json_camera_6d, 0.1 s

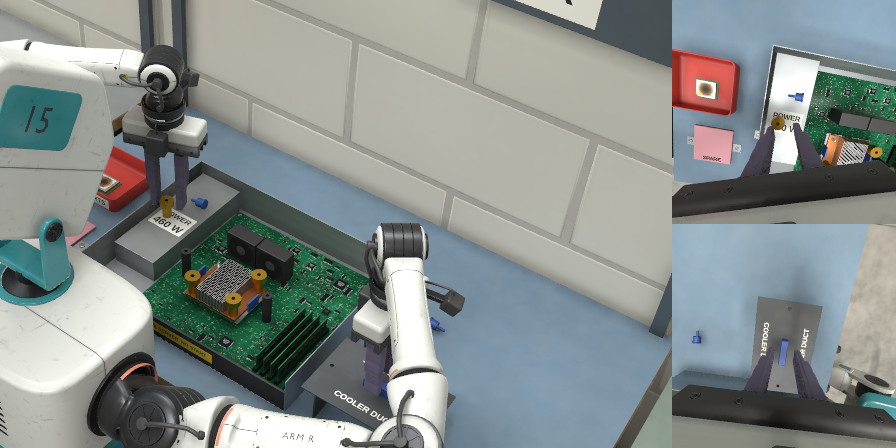R 66 222 1544, -7 75 66, -56 52 -65, 35. L -285 -44 1798, -6 75 66, 97 21 -15, 34. Base. Camera 1265, 7 -75 -66
{"right": {"position": [0.066, 0.222, 1.544], "rotation": [0.829, 0.411, -0.381, -0.556, 0.522, -0.647], "gripper": 0.035}, "left": {"position": [-0.285, -0.044, 1.798], "rotation": [0.254, -0.628, 0.735, 0.965, 0.214, -0.150], "gripper": 0.034}, "base": [0.000, 0.000, 0.000]}

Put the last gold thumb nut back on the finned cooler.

{"right": {"position": [0.066, 0.222, 1.544], "rotation": [0.829, 0.410, -0.380, -0.555, 0.523, -0.647], "gripper": 0.034}, "left": {"position": [-0.293, -0.053, 1.807], "rotation": [-0.161, -0.663, 0.731, 0.985, -0.060, 0.162], "gripper": 0.034}, "base": [0.000, 0.000, 0.000]}
